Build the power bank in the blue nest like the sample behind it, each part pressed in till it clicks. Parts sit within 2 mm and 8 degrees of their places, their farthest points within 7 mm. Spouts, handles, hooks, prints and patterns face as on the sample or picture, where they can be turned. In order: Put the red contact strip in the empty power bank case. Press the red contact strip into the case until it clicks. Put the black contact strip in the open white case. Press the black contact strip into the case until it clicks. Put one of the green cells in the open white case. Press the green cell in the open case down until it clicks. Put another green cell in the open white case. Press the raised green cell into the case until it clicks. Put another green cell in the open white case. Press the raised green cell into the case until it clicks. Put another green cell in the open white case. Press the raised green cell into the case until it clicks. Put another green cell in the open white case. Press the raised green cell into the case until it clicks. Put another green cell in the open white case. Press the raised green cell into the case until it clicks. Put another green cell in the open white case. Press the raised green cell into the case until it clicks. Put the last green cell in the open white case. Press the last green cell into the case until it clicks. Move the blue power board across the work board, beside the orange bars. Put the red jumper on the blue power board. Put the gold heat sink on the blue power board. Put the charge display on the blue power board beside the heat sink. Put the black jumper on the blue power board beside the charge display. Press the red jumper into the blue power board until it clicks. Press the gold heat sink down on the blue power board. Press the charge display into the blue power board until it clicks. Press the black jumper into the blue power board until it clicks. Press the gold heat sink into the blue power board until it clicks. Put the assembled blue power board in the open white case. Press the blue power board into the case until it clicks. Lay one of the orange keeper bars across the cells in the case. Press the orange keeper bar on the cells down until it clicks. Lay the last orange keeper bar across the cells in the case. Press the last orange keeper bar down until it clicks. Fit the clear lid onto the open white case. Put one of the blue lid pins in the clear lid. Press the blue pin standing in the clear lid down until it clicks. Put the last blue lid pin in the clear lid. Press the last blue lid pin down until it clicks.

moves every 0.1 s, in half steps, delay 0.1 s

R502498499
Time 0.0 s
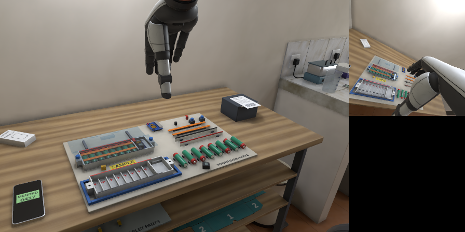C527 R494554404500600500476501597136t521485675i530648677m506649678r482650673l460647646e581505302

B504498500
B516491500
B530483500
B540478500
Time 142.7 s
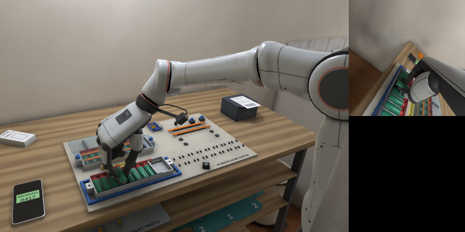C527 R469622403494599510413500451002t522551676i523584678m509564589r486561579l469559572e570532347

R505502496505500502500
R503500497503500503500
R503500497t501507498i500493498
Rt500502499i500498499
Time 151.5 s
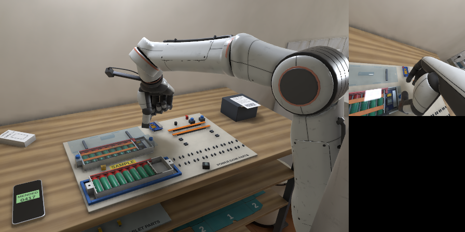C527 R484614460499600494513506599017t523536655i525587657m509562605r486557593l469556584e559535358

R510504522502526499500t500508500
R510504522502526499500t500499500i500498499
R509504520501526497500t500503498i501493497m500500497r500500498l501500498
R509504520501526497500t500503500i500499500m500500501r500500501l501500500
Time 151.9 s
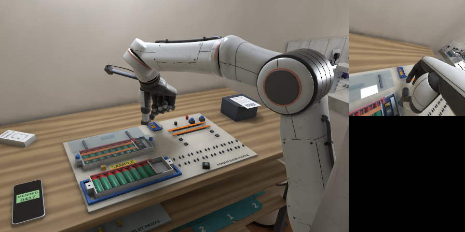C527 R486615465498600496536505593009t524543654i525584656m509562605r486557593l469556584e553538363

R509504520502526499500t500505501r500500501
R510504522502526499500t500503500i500499500m500500501r499500500
R509506520500526500500t500502500i500501500m499500500r499500500
R509506520499526498500
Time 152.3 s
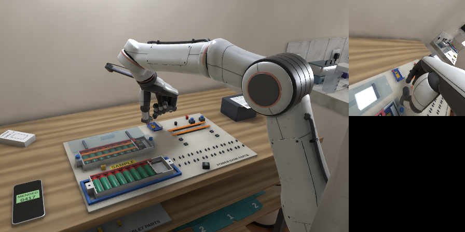C527 R487616470498600497552503586003t524548655i526583656m509562605r486557594l470556584e549541367

R510506522501526497500m500500501
R510506522502526499500
R509506520500526500500
R509506520500526500500
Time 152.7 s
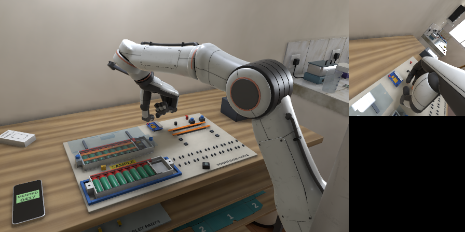C527 R489618475498600498568503573003t524549655i526584656m509562606r485557594l470556584e544546374

R509508520501526497500
R510510522501526497500
R509510520500526500500
R509512520500526500500
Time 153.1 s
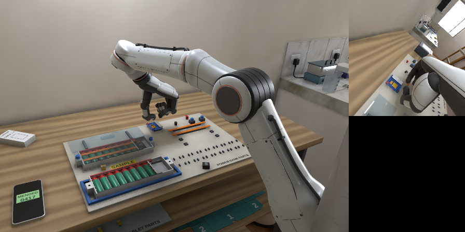C527 R491620480499600499583502556003t524549654i526584656m509562606r485557594l470556584e537555383

R509512520499524498500
R508516516499520498500
R506516511500514500500
R504512505500508500500
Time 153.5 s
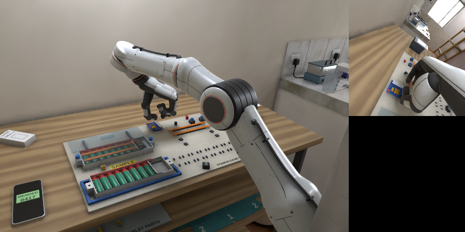C527 R492623484499600499591501542003t524549654i526584656m509562606r485557594l470556584e534561389

R503506501
hold
hold
R502498499
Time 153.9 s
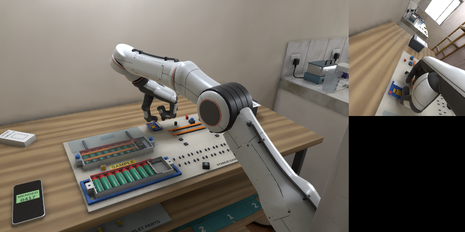C527 R492625485499600499592501539003t524549654i526584656m509562606r485557594l470556584e533564390

hold
R502500499
R501504504
R499512509
R498514511
R497514510
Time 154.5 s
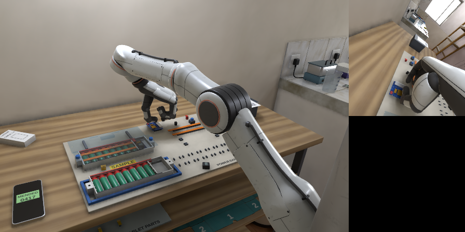C527 R492627486499600499592501539003t524549654i526584656m509562606r485557594l470556584e532566392

R500514506
R501512502
R502506499
hold
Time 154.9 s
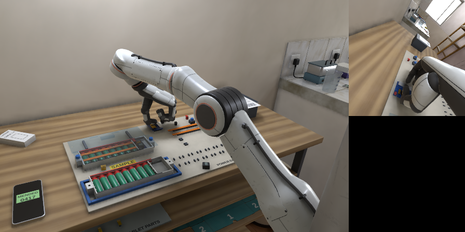C527 R491630488499600499592501539003t524549654i526584656m509562606r485557594l470556584e531567393

R501498497
Rt500503500i500498500
Rt500505500i500495500
hold
R502500499t500504500i501495500
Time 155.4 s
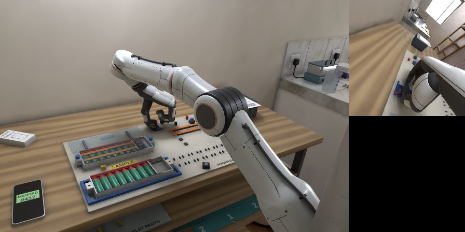C527 R491631488499600499592501539000t524552654i526582657m509562606r485557594l470556584e531567392

Rt500500499i500499499
Rt501502498i501496498m500500497r500500498l500500498
Rt501505497i501494496m500499495r500500496l501500496
Rr500500496
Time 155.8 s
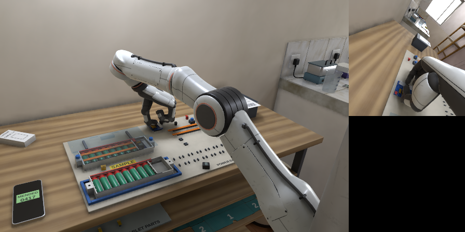C527 R491631488499600499592501539000t524552654i526581657m509562604r485557592l470556583e531567393

Rt501507498i501493497m500500495r500500496l501501496
Rm500500495r500501496l501501496
Rt501507497m500500496r500501496
Rm500500496r500501496l500501497
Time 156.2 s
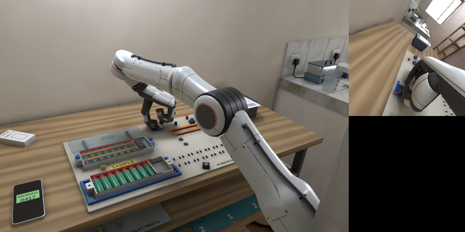C527 R491631488499600499592501539000t524552655i526581657m509561597r486557587l470557578e531567392

Rm500500496r500501496l500501497
R504498499m500500496r500501496l500501497
R504494499m500501496r500501497l500501497
R506490498
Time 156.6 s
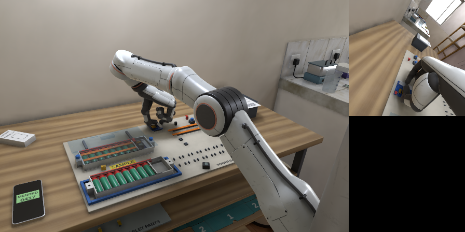C527 R491631488499600499592501539000t524552655i526581657m509561593r486558582l469558574e531567392

R516486492m500502498r499502498
R531486485
R548486479
R563490473
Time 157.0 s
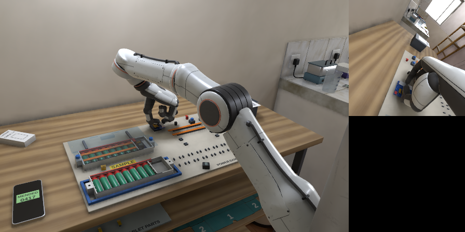C527 R496629486499600499592501539000t524552655i526581657m509563589r485560580l469559572e536560389

R570492470
R573494467
R573496467501502497500
R575498466
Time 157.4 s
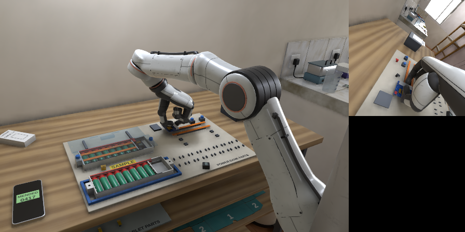C527 R509628480498600499592502539000t524552655i526581657m509563589r485560580l469559572e544550382

R575500466
R572502470
R564506472
R551510477
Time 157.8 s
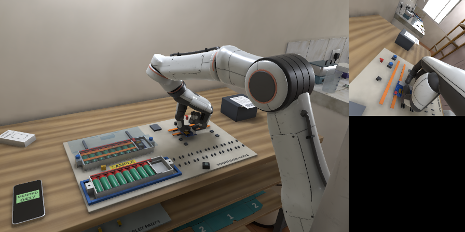C527 R527629472499600500592501538000t524552655i526581657m509563589r485560580l469559572e556540371

R531510487
R514510493
R505510496
R502508499
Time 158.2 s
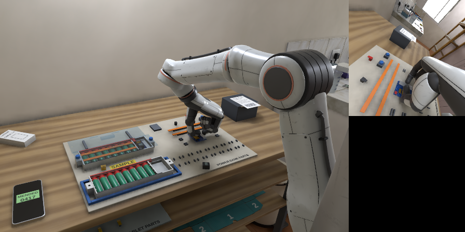C527 R532631470500600500592501538000t524552655i526581657m509563589r485560580l469559572e558539369

R502504499
R501502497t501505498i501495497r500501499
Rt500502499i500498499
Rt500499500i500501500r500499500
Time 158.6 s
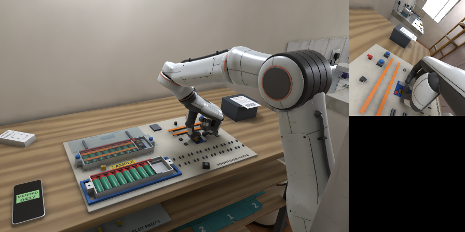C527 R532633470500600500593500538000t524552655i526581657m509563589r486561580l469559572e558539369

Rt500498500r500499500
Rt500497500i500502500
Rt500497500i500503500
R502498499
Rm500499507r500499506l501498505
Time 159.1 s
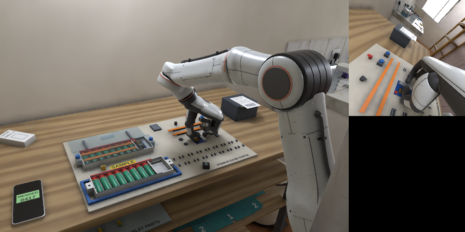C527 R532633470500600499593500538002t524550655i526583657m509563589r486560580l469559572e558539369

Rm500498510r500499505l500498504
Rm500498510r500498510l500500506
Rm499500508l501499505
Rm500500503r500499506l501500504
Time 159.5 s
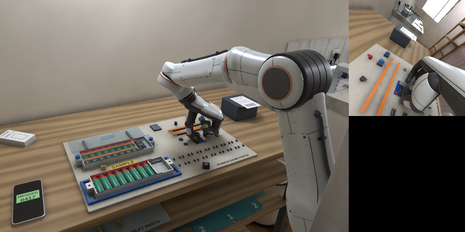C527 R532633470500600499593500538003t524549655i526584657m509561599r486558587l469557577e558539370

Rm500500503r500500503l500500502
Rm500500503r500500502l500500502
R502492499
R501484502t500501500m500501501l501499502
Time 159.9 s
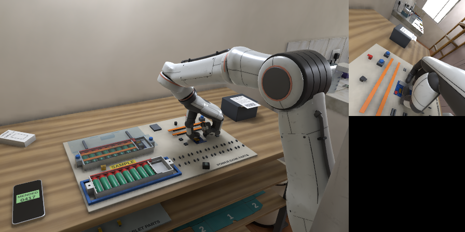C527 R532632470500600499593500538003t524548655i526584657m509561605r486557593l469557583e558539369

R495480517
R490482538
R484486561500502500500l500499501
R478484580500504500500
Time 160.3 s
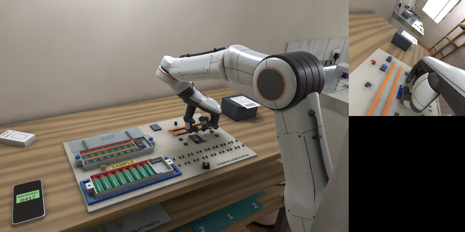C527 R531629476500600499593500538003t524549654i526584657m509562605r486557594l470556584e557540372

R473486591500504500500
R472486593
R475490584503502501500
R481492571503502501500
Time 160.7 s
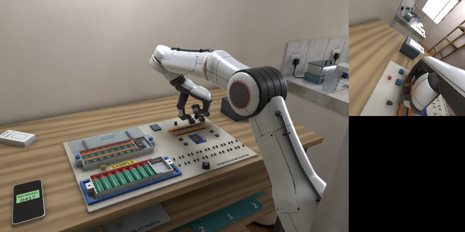C527 R524626497500600498594500535003t524549655i526584657m509562605r486557594l469555584e546557392

R488494549503502501500
R493498528
hold
R501498502
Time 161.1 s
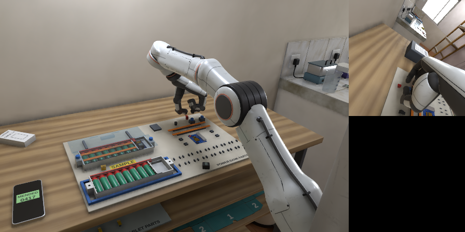C527 R522626505500600499594500534003t524549655i526584657m509562605r486557594l469555584e543565399

hold
hold
R499504504
R497510510
R498516511500498500500
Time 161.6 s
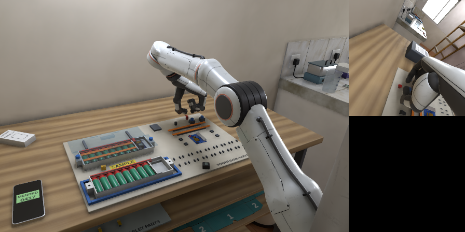C527 R521626505500600499594500534003t524549655i526584657m509562605r486557594l469555584e543565400

R497514510
R499514504
R501514502
hold
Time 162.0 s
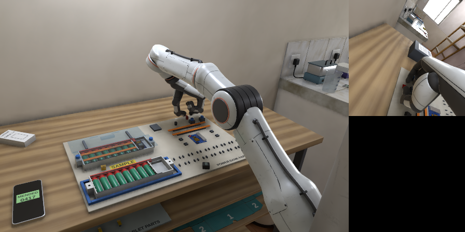C527 R521630508500600499594500535003t524549655i526584657m509562605r486557594l469555584e542568401

hold
hold
R501498497t500502500i500497499
Rt500505500i500494499
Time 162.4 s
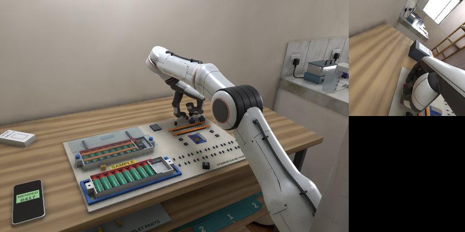C527 R521631508500600499594500535002t524550655i526584657m509562605r486557594l469555584e542568401

R502500499i500495500
Rt500504500i500495500
Rt500503500i500495500
Rt500499500i500499500
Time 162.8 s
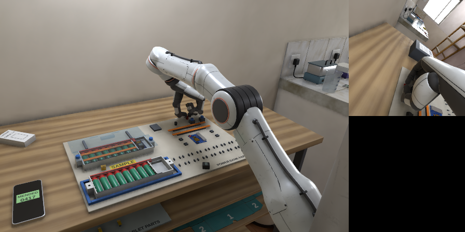C527 R520631508500600499594500535000t524554655i526579657m509562605r486557594l469555584e542568402

Rt501501499i501497498m500500499r500500499l501501499
Rt501503498i501496497m500500496r500500496l501501497
Rm500500495l501501496
Rt500505498i500495498m500500495r500500496l501501496
